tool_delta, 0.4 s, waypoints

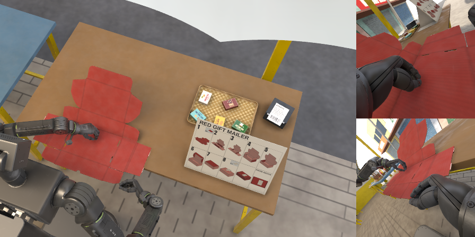R -203 1711 499, -98 19 3, 6 14 99, 2, tips 13 32 104, 18 46 105, 4 46 106, -11 47 102, -23 49 92. L -358 1702 744, 20 97 -10, -92 15 -36, 1, tips 13 -34 103, 18 -47 104, 4 -49 105, -11 -48 102, -23 -49 91. Base. Camera 2533, 4 89 45, 100 -4 0

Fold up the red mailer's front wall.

R456505546480521500499t500499500i500500501m500501500r500500500l500500500 L485500504485488521499t501493497i499505498m500503499r500500500l500500500 B500500500
